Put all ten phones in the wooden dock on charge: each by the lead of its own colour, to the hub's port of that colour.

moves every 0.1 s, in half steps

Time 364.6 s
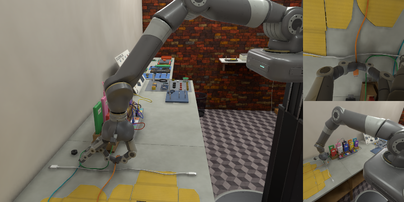C520 R465625434493600501401493511000t500498659i530626655m500516664r470626656e533488468

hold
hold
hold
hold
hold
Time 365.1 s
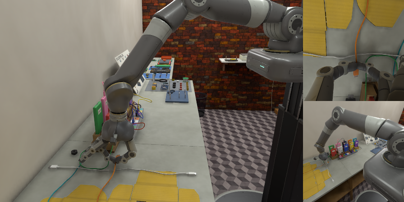C520 R465625434493600501401493511000t500498659i530626655m500516664r470626656e533488468

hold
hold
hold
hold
Rt500513489
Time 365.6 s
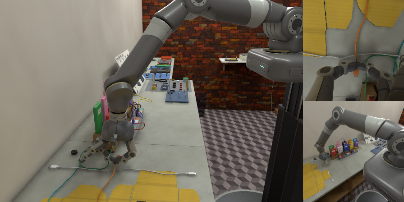C520 R465625434493600501401493511000t500498659i530626655m500516664r470626656e533488468

hold
hold
Rt500514489
hold
hold
